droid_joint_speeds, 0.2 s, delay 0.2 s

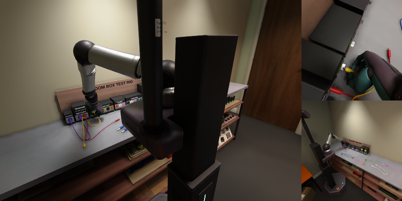R joints -39 76 -33 69 29 33 109, 666 181 31, 33 44 -84, -1 -88 -47, 0, tips 18 35 106, 19 56 108, 6 46 61, -11 44 55, -23 42 50. Torso joints 807. Base. Camera -328 346 515, 76 -52 -38, -58 -82 -3

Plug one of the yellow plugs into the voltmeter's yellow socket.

[0.03, 0.03, -0.01, -0.08, -0.01, 0.04, 0.01, 1.00, 0.000, 0.000, 0.000, 0.000, 0.000, 0.000, 0.000, 0.000, 0.000, 0.000, 0.000, 0.000, 0.000, 0.000, 0.000, 0.000, 0.000, 0.000, 0.00]
